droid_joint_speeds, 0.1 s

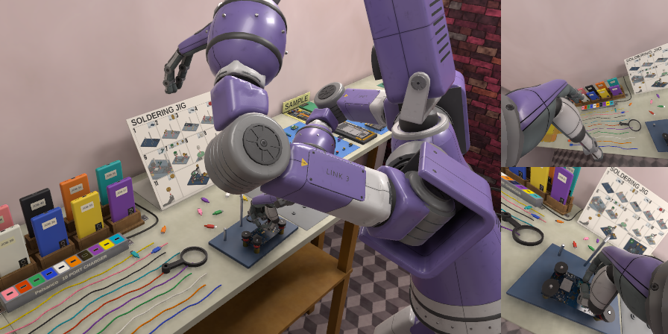R joints 94 43 -113 126 22 -86 125, 411 -129 42, 3 9 -100, 91 -42 -1, 0, tips 17 35 107, 19 55 108, 7 43 71, -10 41 62. L joints 138 34 -63 98 -97 111 -120, 464 111 541, 0 0 -100, -100 0 0, 96, tips 15 12 123, 21 -106 124, 4 -106 125, -13 -107 122. Torso joints 464. Base. Camera 111 870 877, 27 -81 -52, -94 -34 3

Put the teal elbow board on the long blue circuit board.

[-0.12, 0.09, 0.03, 0.01, -0.22, 0.07, 0.23, 1.00, 0.000, 0.000, 0.000, 0.000, 0.000, 0.000, 0.000, 0.000, 0.000, 0.000, 0.000, 0.000, 0.00, 0.01, 0.00, 0.00, 0.00, 0.00, -0.01, 0.00, 0.000, 0.000, 0.000, 0.000, 0.000, 0.000, 0.000, 0.000, 0.000, 0.000, 0.000, 0.000, 0.000, 0.000, 0.000, 0.00]
